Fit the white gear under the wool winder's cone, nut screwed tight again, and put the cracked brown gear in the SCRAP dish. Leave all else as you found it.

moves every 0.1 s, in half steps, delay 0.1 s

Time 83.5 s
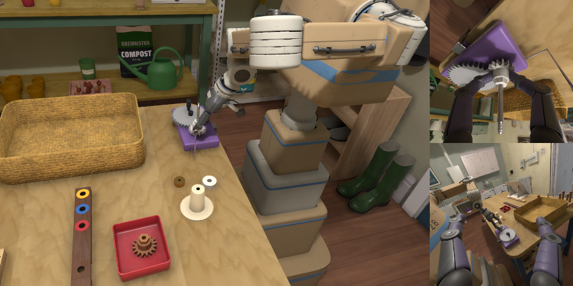C539 R493572534483507402407533518126t500426646i500574647e554533617 L499641445459590515469502405023t500520645i500480646e531552386

L503508497
L503508497
L503508497
L503508497
L502498499
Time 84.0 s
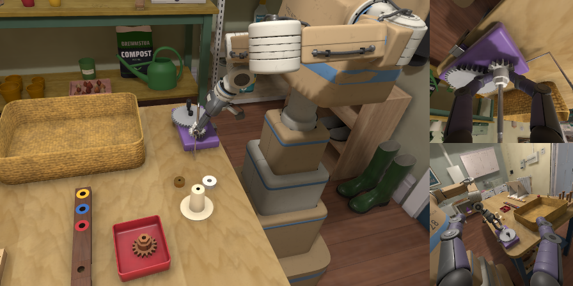C539 R494572534483507402407533518126t500426646i500574647e554533617 L499644445459590516469502405023t500520645i500480646e531554386

L503496497
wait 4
Lt500490497i500516495
Lt500495499i500507498
L503498497t500501500i500499500
Lt500503500i500498500
Lt500505500i500496500
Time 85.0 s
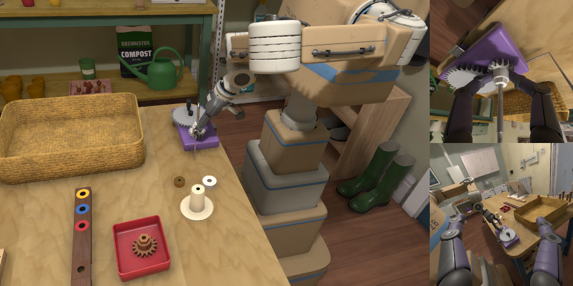C539 R493572534483507402407533518126t500426646i500574647e554533617 L499643445459590515469502405026t500521646i500478646e531554386

Lt500511500i500491500
Li500490500
Li500493500
Li500497500
hold
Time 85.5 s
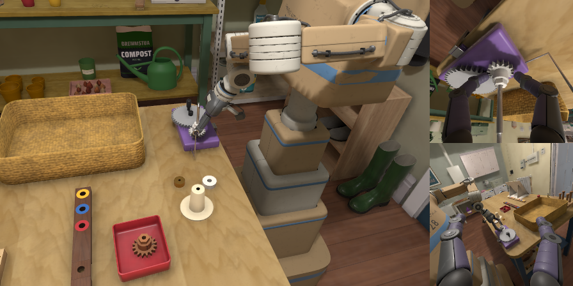C539 R493572534483507402407533518126t500426646i500574647e554533617 L499644445459590515469502405048t500532646i500468646e531554386

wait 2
L517480493
L534460487
L547444473500498500500
L551440457499494498500
L533458431499484498500
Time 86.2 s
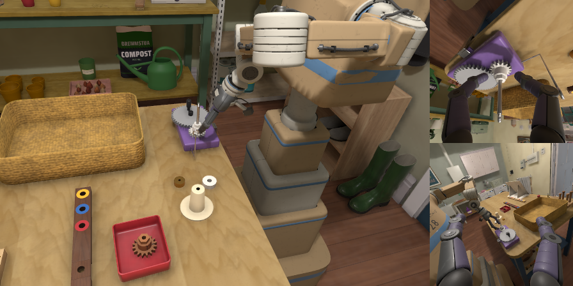C539 R494572534483507402407533518126t500426646i500574647e554533617 L508633439459590515471502404048t500532646i500468646e534545381

L512478408499476496500
L499490397499474496500e546488432
L497494395499472496500e550492433
L496496400497472497500e548498441
L497496395497472497500e555496444
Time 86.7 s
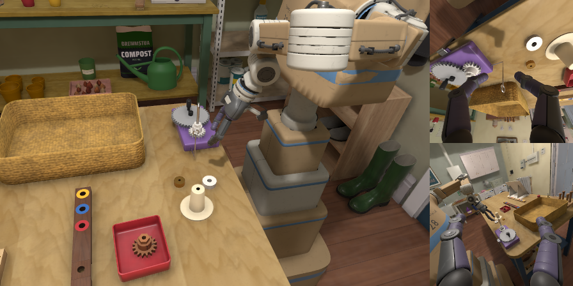C539 R493572534483507402407533518126t500426646i500574647e553533617 L508630412459591504495502400048t500532646i500468646e547542363

L498494399498474499500e555500450
L495494398498472499500
L494496400497472497500
L493500405497474497500
L491514436499484498500
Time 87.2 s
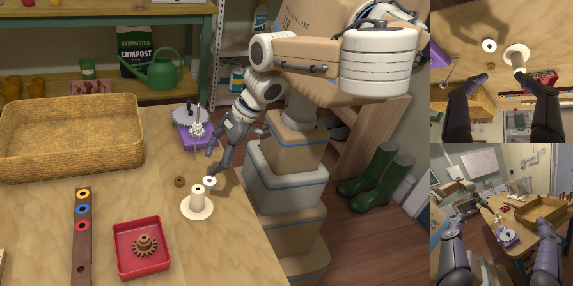C539 R494572534483507402407533518126t500426646i500574647e554533617 L507630387462592493519500402048t500532646i500468646e562543350

L490526470500492500500
L492518488
L499504498
hold
hold
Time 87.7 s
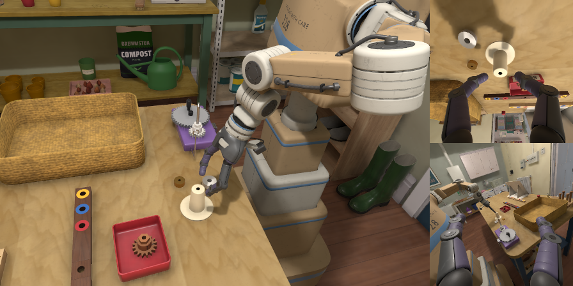C539 R493572534483507402407533518126t500426646i500574647e554533617 L505634380463592491524500403048t500532646i500468646e563546350

L502498499
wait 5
L502498501
hold
hold
hold
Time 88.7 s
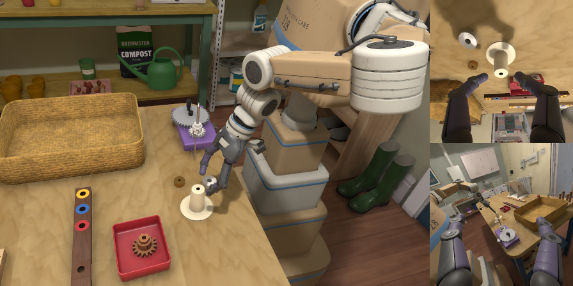C539 R493572534483507402407533518126t500426646i500574647e554533617 L505634380463592491524500403048t500532646i500468646e562546350

L493516498
L483534498
L482540496
L486534495e486516508
L493518498
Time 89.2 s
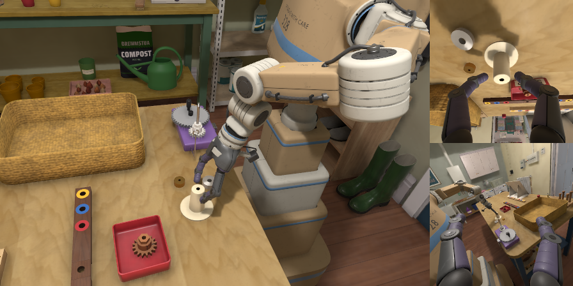C539 R493572534483507402407533518126t500426646i500574647e554533617 L501642380463592491524500403048t500532646i500468646e559550351

hold
L504498499
hold
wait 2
Lt500496500i500505500
hold
